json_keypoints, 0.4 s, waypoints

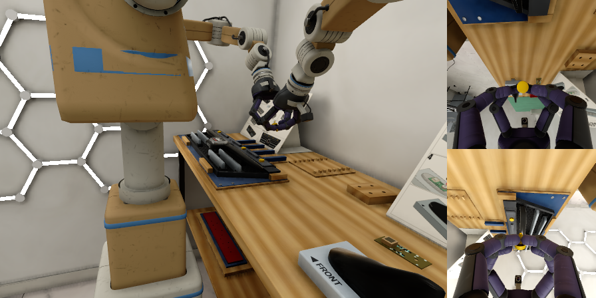R 366 5 182, -1 58 -82, -100 -2 0, 1, tips 0 -10 130, 0 7 130. L 365 7 192, 1 -58 -82, 100 1 0, 29, tips 0 23 130, 0 -23 131. Base. Camera -7 -637 328, 31 91 -27, 95 -31 3
{"right": {"points": [366.8, -64.4, 280.0, 376.4, 4.8, 181.9, 355.7, 4.4, 181.8], "thumb": [0.0, -10.2, 129.5], "index": [0.0, 7.1, 130.1]}, "left": {"points": [364.4, 76.6, 290.0, 390.1, 7.7, 192.0, 340.7, 7.0, 192.0], "thumb": [0.0, 23.1, 130.3], "index": [0.0, -23.0, 130.7]}, "base": [0.0, 0.0, 0.000]}

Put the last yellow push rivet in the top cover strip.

{"right": {"points": [366.7, -64.1, 280.1, 375.9, 5.1, 182.0, 355.9, 4.8, 181.9], "thumb": [0.0, -7.1, 127.5], "index": [0.0, 1.2, 126.6]}, "left": {"points": [364.1, 96.6, 271.1, 389.8, 7.5, 190.9, 339.9, 7.2, 190.9], "thumb": [0.0, 24.1, 130.3], "index": [0.0, -23.0, 130.3]}, "base": [-0.1, -0.2, -0.001]}
